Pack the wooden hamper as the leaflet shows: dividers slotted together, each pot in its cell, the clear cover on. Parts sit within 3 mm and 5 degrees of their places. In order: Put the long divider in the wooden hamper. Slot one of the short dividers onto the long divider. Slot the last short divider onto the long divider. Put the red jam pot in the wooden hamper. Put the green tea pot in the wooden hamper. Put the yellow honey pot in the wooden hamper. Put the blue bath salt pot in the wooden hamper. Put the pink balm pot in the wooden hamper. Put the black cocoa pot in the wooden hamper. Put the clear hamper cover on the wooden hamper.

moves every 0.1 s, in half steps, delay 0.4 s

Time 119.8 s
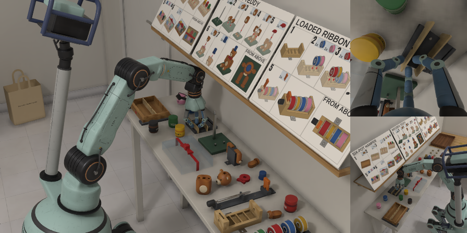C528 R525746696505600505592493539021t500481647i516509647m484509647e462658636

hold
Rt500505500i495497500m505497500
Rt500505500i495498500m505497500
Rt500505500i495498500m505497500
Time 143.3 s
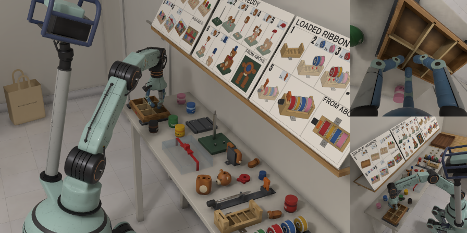C528 R480743740500600498459502591024t500481647i517510647m482510647e451670660

R528474447517516490500
R536474428522522489500
R544474415524528489500
R550474406524530489500
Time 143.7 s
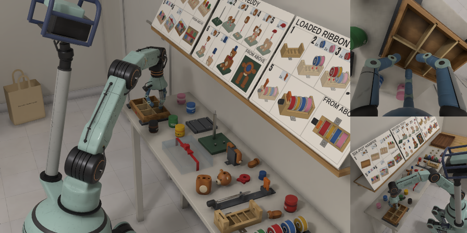C528 R481741738502600501461500592044t500469647i526515647m475515647e450668658

R551478405521530492500
R551484405516530495500
R554490405509530498500
R556494404506530501500
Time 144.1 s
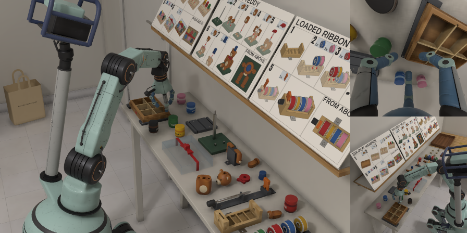C528 R492734719513597519481484597052t500466647i530517647m471517647e447650632

R557496405501530502500
R555498407498530501500
R554498405497530502500
R554496405497532500500
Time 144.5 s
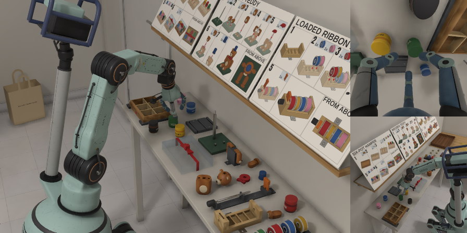C528 R503732701519595525500475597052t500466647i530517647m471517647e443645620

R554496405498532497500
R554494405499530496500
R554494405501530494500
R555494407502530496500
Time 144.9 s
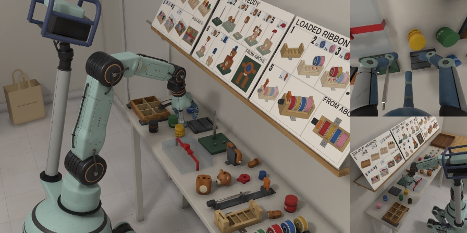C528 R516731677524595520525474593052t500466647i530517647m471517647e439642612

R556494404503532498500
R555494407503530498500
R558494407503530500500
R560494406503532500500
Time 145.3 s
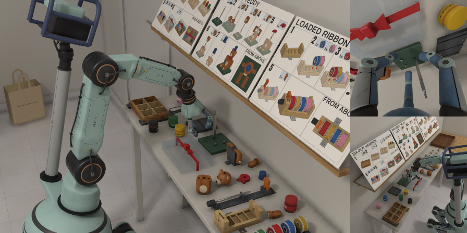C528 R528730656530594515545472585052t500466647i530517647m471517647e436642610

R560496406503532500500
R559494409503530498500
R560492410502530493500
R561490407502530486500
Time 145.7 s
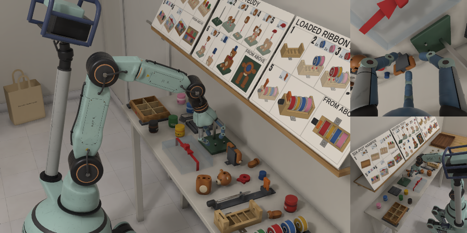C528 R539728638533594512561469573052t500466647i530517647m471517647e438642611

R560490410501528477500
R560488413501528472500
R563490413502528466500
R566492414505526466500
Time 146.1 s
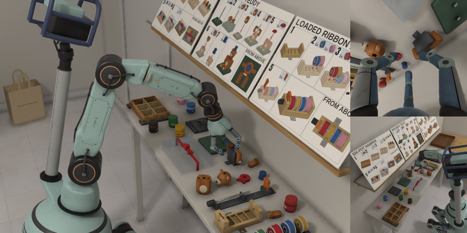C528 R553727617538592507575465556052t500466647i530517647m471517647e445644611

R567496415509526471500
R570502416512528479500
R574508418514530489500
R578516420520530500500
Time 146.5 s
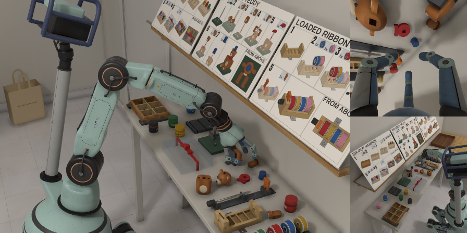C528 R566724598557582500576448539052t500466647i530517647m471517647e449645609

R578522424523530511500
R574526432523530518500
R566528441521528522500
R550528453514524519500
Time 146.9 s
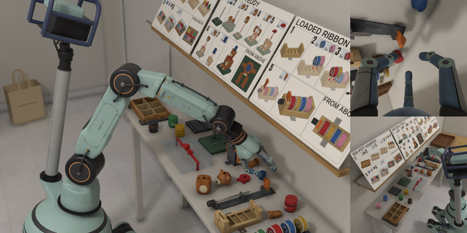C528 R584725577564577494576437513052t500466647i530517647m471517647e464652602

R535526467509516516500
R520518483506508508500
hold
hold
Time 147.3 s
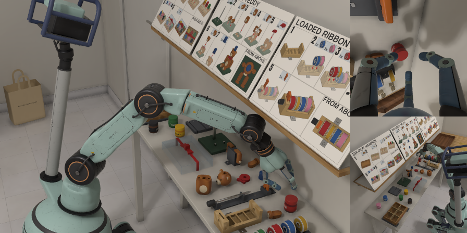C528 R597730564552585495585448489052t500466647i530517647m471517647e480664594

hold
hold
R501512502500506507500
R501522502498510514500
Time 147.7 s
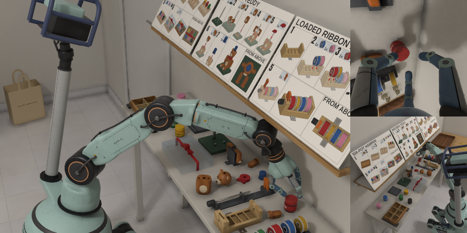C528 R600734561547588496587453482052t500466647i530517647m471517647e488673589

R501534502499512518500
R501536502499512518500
R501532502498508514500
R503522500500502507500
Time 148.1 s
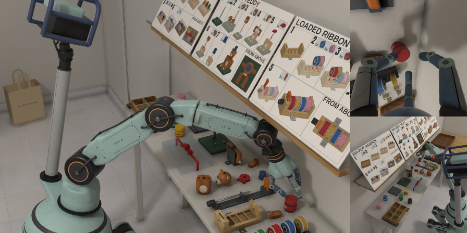C528 R600735561543590494588456480052t500466647i530517647m471517647e489674589

R500510500501500504500
R500504500
hold
hold
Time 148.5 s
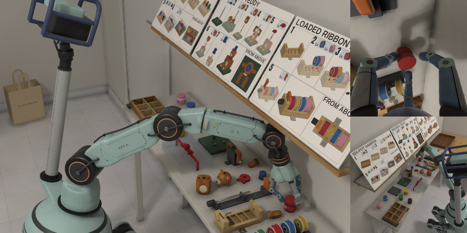C528 R600742561532594491591466474052t500466647i530517647m471517647e495683589

Rt500506500i495497500m505497500
hold
Rt500506500i495497500m505497500
Rt500501500i495497500m505497500
Rt500500499i495497499m501499499
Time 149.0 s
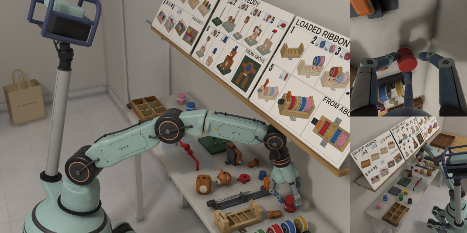C528 R600743561531595491591468474052t500466647i530517647m471517647e497685588

Ri495497500
Rt500506498i496498498m506496497
Rt500512497i491496496m513493495
Rt500516495i486493493m518490493
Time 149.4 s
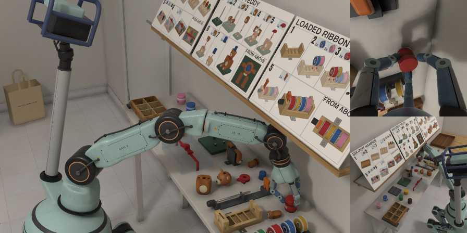C528 R600743561531595491591468474041t500471647i524514647m475515647e497685588

Rt500511497i489494495m514492495
R500496500m513491495
R494482502501498494500i488494495
R486466505499494488500
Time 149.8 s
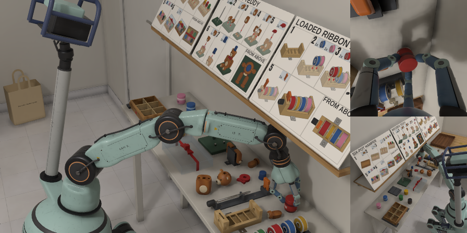C528 R600743561531595491591468474038t500472647i522513646m476514646e497685588

R471450514498488477500t500511496m514491494
R456440525497482470500t500512495i486493494m516490493
R436434535495478466500t500514495i484492493m517489492
R428436544493476468500m518488492
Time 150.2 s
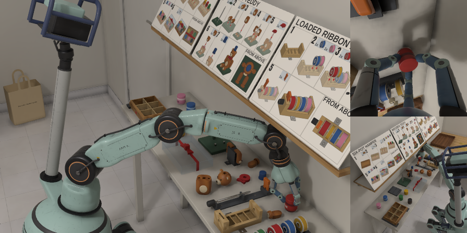C528 R600742562533594491591466474037t500472647i522512646m477514647e495683588

R423444554493478478500t500514495
R421452564494478492500
R424468572496480508500
R425480580497480520500
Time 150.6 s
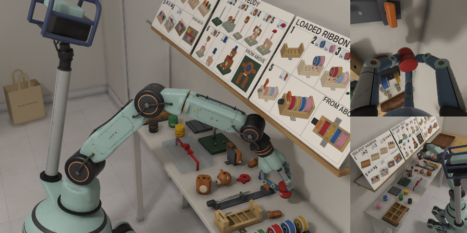C528 R592729567553585494584447487037t500473647i522513646m477514647e477661596

R430490584497482527500
R432496586498484531500
R436500588498484531500
R438504588500484527500
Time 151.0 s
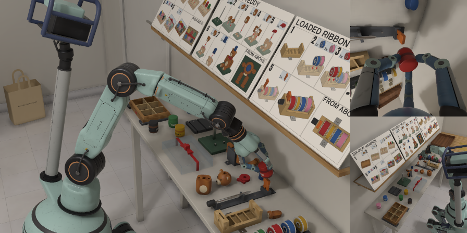C528 R575719581561580500579439503037t500473647i522512646m477514647e456648604

R439506593501482522500
R440508594499482516500
R443508595497482510500
R444508596498482504500
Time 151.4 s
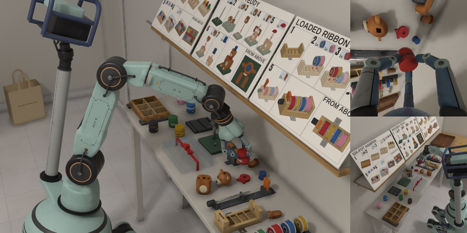C528 R557718602542591506589458516037t500473647i522512646m477514647e446644609

R447508597498482501500
R448508598500480500500
R450506600500480500500
R450506600498480501500
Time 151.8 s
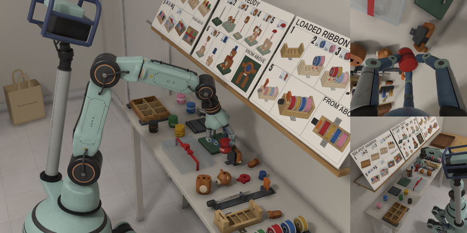C528 R546719620533594509590466527037t500473647i522512646m477514647e440643610

R452506600498480504500
R455506601499480506500
R455506601500478507500
R454508599500478510500
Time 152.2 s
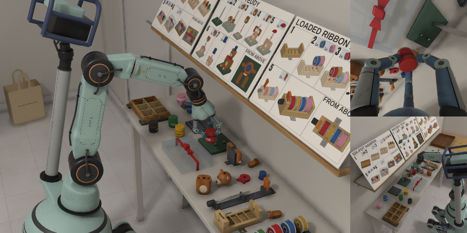C528 R534721642532594512585465540037t500473647i522512646m477514647e433641609

R454508602502478509500
R452508600502478506500
R450508600502480503500
R450510597504480502500
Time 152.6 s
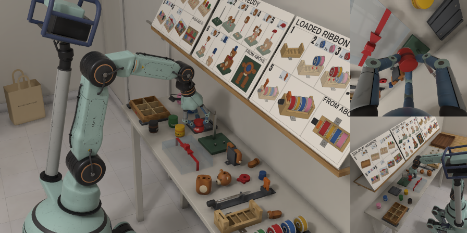C528 R522722667526595516577469556037t500473647i522512646m477514647e437642610

R447510599504478499500
R447510597503478498500
R444508596503480498500
R444508596502480499500
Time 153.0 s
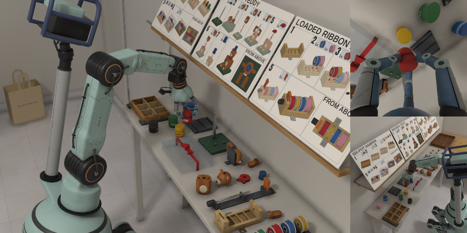C528 R512724686521596519570471566037t500473647i522512646m477514647e440643614

R444506596502478499500
R446506595500478500500
R444506596500480500500i483492492m517488492
R446508595498480501500
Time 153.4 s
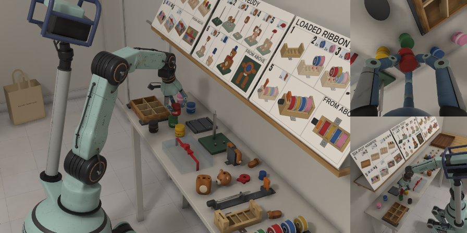C528 R500726708519595524558469575037t500473647i522512646m477514647e443646621

R450512587500480503500
R458516574500484503500
R471520549500490503500
R483524528501494502500
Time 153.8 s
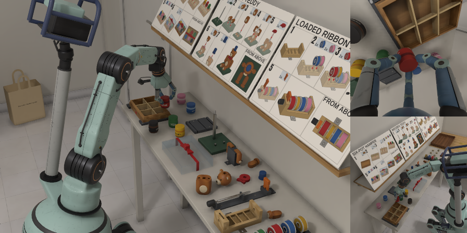C528 R488727729516595526545470584037t500473647i522513646m477514647e446650634

R493516510
hold
R500498500
hold
